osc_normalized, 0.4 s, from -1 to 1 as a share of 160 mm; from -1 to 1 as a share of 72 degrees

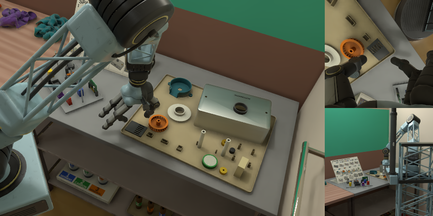R 540 174 927, -1 -1 -100, -99 12 0, 65, tips 0 -45 170, 30 124 157, 0 43 172, -30 125 157. Base. Camera 196 -561 1823, 37 59 -72, 89 -44 9

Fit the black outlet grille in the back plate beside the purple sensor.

[0.020, -0.024, -0.017, 0.002, 0.001, 0.228, 0.15, 0.000, 0.000, 0.000, 0.000, 0.000, 0.000, 0.000, 0.000, 0.000, 0.000, 0.000, 0.000, 0.000, 0.000, 0.000]
